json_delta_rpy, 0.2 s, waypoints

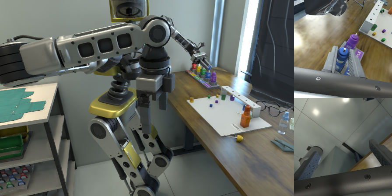R 282 -370 287, 0 0 -100, 0 100 0, 110. L 286 614 111, 74 -44 -51, -51 -86 0, 24. Base. Camera 451 -810 569, -36 82 -44, 92 38 -3

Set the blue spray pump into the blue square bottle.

{"right": {"position": {"x": -0.1, "y": -0.2, "z": 0.0}}, "left": {"position": {"x": 0.0, "y": 0.0, "z": -4.0}, "rotation": {"roll": 0.0, "pitch": 0.1, "yaw": 0.0}, "grip": 0.01}, "base": {"forward": -0.1, "left": -0.1, "turn_left": 0.0}}
